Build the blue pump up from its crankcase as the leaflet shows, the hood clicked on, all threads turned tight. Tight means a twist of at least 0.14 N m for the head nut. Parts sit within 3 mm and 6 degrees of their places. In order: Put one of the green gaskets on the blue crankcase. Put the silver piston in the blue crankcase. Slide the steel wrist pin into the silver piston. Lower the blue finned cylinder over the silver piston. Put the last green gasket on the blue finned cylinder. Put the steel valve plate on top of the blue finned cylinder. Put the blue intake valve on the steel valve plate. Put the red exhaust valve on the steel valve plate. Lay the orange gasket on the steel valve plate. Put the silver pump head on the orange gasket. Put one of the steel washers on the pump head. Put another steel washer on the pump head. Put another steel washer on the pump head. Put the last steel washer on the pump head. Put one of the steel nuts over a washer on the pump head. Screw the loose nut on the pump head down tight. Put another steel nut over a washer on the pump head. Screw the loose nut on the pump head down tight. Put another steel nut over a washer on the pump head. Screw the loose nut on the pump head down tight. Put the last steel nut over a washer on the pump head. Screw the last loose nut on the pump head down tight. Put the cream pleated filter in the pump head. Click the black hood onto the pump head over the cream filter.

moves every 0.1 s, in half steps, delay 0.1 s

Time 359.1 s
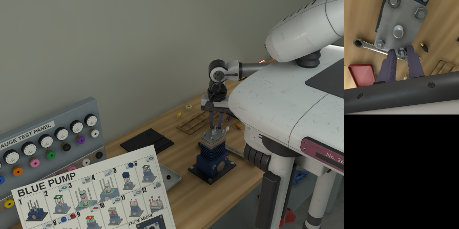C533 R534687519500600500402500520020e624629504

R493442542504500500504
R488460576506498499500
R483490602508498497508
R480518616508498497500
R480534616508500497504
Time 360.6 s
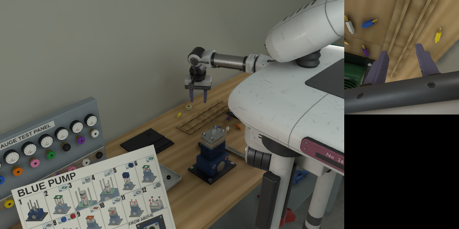C533 R522699589503599516401501517048e595640528

R482552612511498498500
R480552609509498499500
R481548599508498497500
R486544584508498497500
R490538556
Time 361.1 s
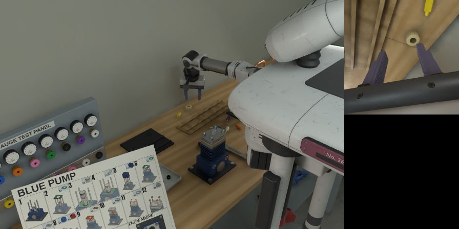C533 R517711616504597522401501516052e575651535

R496532528504500500503
R497522511
hold
hold
hold
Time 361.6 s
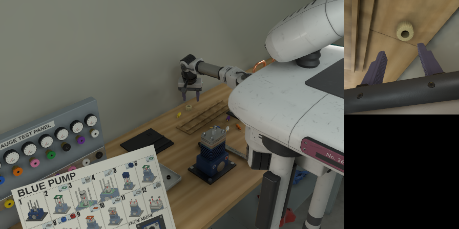C533 R515718623505597525401501516055e566656536

hold
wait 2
R493506493500498500497
R484516486501498502500
R483534484
R487546487500498500500
